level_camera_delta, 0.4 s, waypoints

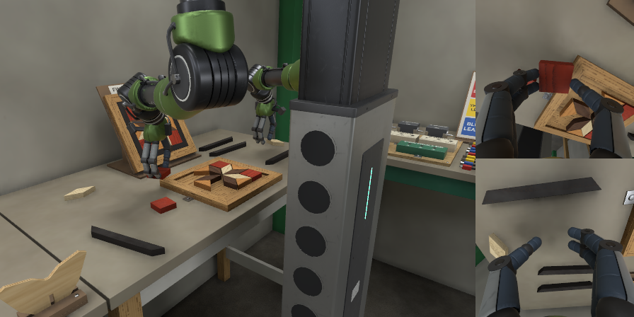R 100 357 1227, -2 100 0, -63 -1 -77, 41, tips 0 -30 146, 12 28 147, -12 28 147. L -222 347 891, -1 100 0, 29 1 96, 46, tips 0 32 145, 12 -31 147, -12 -31 146. Base. Camera 426, 0 34 94, 100 1 0

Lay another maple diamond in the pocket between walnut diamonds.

R538503606500535499499t500500500i500500500m500500500 L576509557501539499486t500495499i500504499m500504499 B500500500
